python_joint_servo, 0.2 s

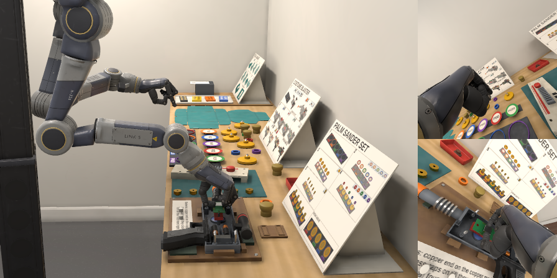R joints 25 -14 -11 97 -3 -46 2, 404 -259 40, 1 1 -100, 97 -26 1, 6, tips 18 32 106, 18 61 108, 6 45 63, -11 43 56, -22 42 51. L joints 26 -17 17 111 78 -61 -78, 414 283 220, 62 -17 -77, -74 21 -64, 0, tips 21 -44 80, 17 -47 124, 6 -44 74, -10 -40 66, -22 -39 59. Torso joints 797. Base. Camera -35 -1524 614, 30 92 -27, 95 -30 1
right.servo_j([0.428, -0.244, -0.191, 1.701, -0.051, -0.808, 0.031])
right.gripper.move(0.006)
right.move_thumb(0.018, 0.032, 0.106)
right.move_index(0.018, 0.061, 0.108)
right.move_middle(0.006, 0.045, 0.063)
right.move_ring(-0.011, 0.043, 0.056)
right.move_little(-0.022, 0.042, 0.051)
left.servo_j([0.462, -0.303, 0.305, 1.932, 1.359, -1.058, -1.359])
left.gripper.move(0.000)
left.move_thumb(0.021, -0.044, 0.080)
left.move_index(0.017, -0.047, 0.124)
left.move_middle(0.006, -0.044, 0.074)
left.move_ring(-0.010, -0.040, 0.066)
left.move_little(-0.022, -0.039, 0.059)
torso.move(0.797)
base.move(0.000, 0.000, 0.000)

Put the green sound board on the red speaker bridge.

right.servo_j([0.429, -0.247, -0.182, 1.696, -0.028, -0.798, 0.016])
right.gripper.move(0.000)
right.move_thumb(0.018, 0.036, 0.104)
right.move_index(0.019, 0.054, 0.105)
left.move_thumb(0.021, -0.044, 0.081)
left.move_index(0.017, -0.048, 0.125)
left.move_middle(0.006, -0.044, 0.075)
left.move_little(-0.022, -0.039, 0.060)
